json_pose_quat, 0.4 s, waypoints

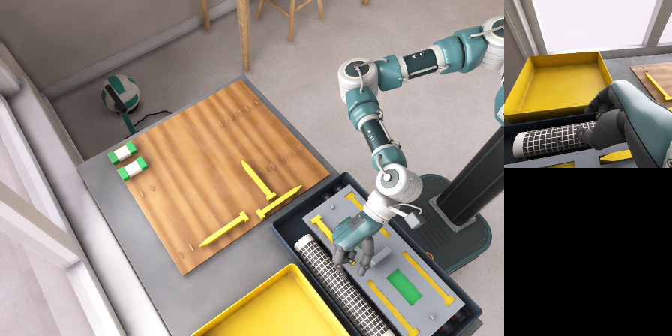R 637 102 135, 22 56 -80, 95 -31 4, 12, tips 15 28 125, 15 66 125, 6 43 74, -10 40 66, -21 39 59. Base. Camera 919 213 1005, -21 -45 -87, -88 46 -3
{"arm": {"position": [0.637, 0.102, 0.135], "rotation": [0.170, -0.765, -0.561, -0.267], "gripper": 0.012, "thumb": [0.015, 0.028, 0.125], "index": [0.015, 0.066, 0.125], "middle": [0.006, 0.043, 0.074], "ring": [-0.010, 0.040, 0.066], "little": [-0.021, 0.039, 0.059]}, "base": [0.000, 0.000, 0.000]}

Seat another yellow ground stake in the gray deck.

{"arm": {"position": [0.722, -0.018, 0.121], "rotation": [0.114, -0.870, -0.376, -0.298], "index": [0.015, 0.065, 0.125], "ring": [-0.010, 0.040, 0.065]}}
